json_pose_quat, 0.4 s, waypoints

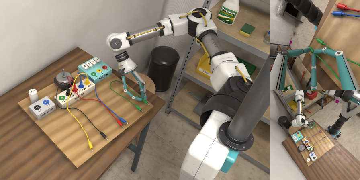R 392 -257 868, -69 9 -72, 71 -10 -69, 11, tips 0 -22 200, 7 -1 196, -7 -1 196. Camera 64 488 1807, 30 -60 -74, -81 -57 13
{"arm": {"position": [0.392, -0.257, 0.868], "rotation": [0.281, -0.701, -0.607, 0.247], "gripper": 0.011, "thumb": [0.000, -0.022, 0.200], "index": [0.007, -0.001, 0.196], "middle": [-0.007, -0.001, 0.196]}}

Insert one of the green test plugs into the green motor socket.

{"arm": {"position": [0.439, -0.214, 0.929], "rotation": [0.150, -0.740, -0.642, 0.131], "gripper": 0.016, "index": [-0.010, -0.002, 0.190], "middle": [0.010, -0.002, 0.190]}}
